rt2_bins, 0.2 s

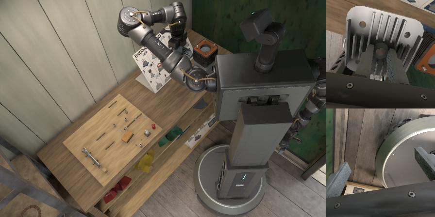R 107 -322 538, 0 0 -100, -97 26 0, 110. L 406 333 1190, 0 0 -100, 80 -60 0, 24. Base. Camera -647 318 2332, 52 8 -85, 0 -100 -9

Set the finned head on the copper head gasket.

0 128 128 128 128 128 128 0 128 128 128 128 128 128 189 129 128 134
